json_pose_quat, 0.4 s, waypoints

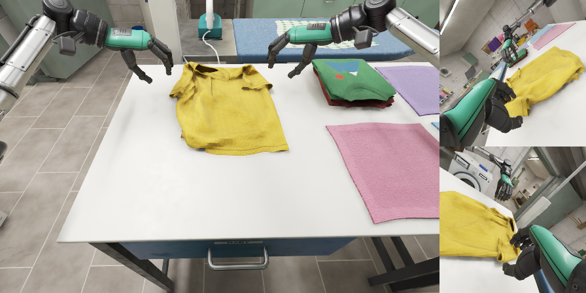R 670 -170 986, 14 30 -95, 34 88 33, 45, tips 15 17 124, 21 77 125, 4 77 125, -13 77 122, -27 79 109. L 647 164 983, 11 -33 -94, -20 92 -35, 43, tips 15 -18 125, 21 -75 125, 4 -76 126, -13 -77 122, -28 -79 110. Base. Head 0 42. Camera 141 0 1283, 65 0 -76, 0 -100 0
{"right": {"position": [0.670, -0.170, 0.986], "rotation": [0.041, 0.180, 0.970, 0.160], "gripper": 0.045, "thumb": [0.015, 0.017, 0.124], "index": [0.021, 0.077, 0.125], "middle": [0.004, 0.077, 0.125], "ring": [-0.013, 0.077, 0.122], "little": [-0.027, 0.079, 0.109]}, "left": {"position": [0.647, 0.164, 0.983], "rotation": [0.037, -0.108, 0.978, -0.173], "gripper": 0.043, "thumb": [0.015, -0.018, 0.125], "index": [0.021, -0.075, 0.125], "middle": [0.004, -0.076, 0.126], "ring": [-0.013, -0.077, 0.122], "little": [-0.028, -0.079, 0.110]}, "base": [0.000, 0.000, 0.000], "head": [-0.002, 0.734]}

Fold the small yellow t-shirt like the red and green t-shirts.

{"right": {"position": [0.697, -0.157, 0.964], "rotation": [0.083, 0.203, 0.967, 0.129], "gripper": 0.039, "thumb": [0.015, 0.019, 0.124], "index": [0.021, 0.075, 0.125], "middle": [0.004, 0.076, 0.125], "ring": [-0.013, 0.075, 0.122]}, "left": {"position": [0.666, 0.145, 0.965], "rotation": [0.066, -0.047, 0.982, -0.173], "gripper": 0.040, "thumb": [0.015, -0.019, 0.124], "index": [0.021, -0.074, 0.125], "middle": [0.004, -0.075, 0.125], "ring": [-0.013, -0.075, 0.122], "little": [-0.028, -0.077, 0.110]}}
